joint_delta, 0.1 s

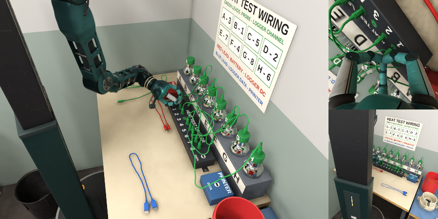R joints -30 1 73 -77 -96 -25, 464 -26 80, 68 -46 -57, 27 88 -38, 0, tips 0 -10 138, 5 3 135, -8 4 139. Torso joints 777. Base. Camera -55 -745 797, 39 65 -65, 86 -51 1

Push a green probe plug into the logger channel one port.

R500502487502503508509t500516486i483490484m524486477 B500500500
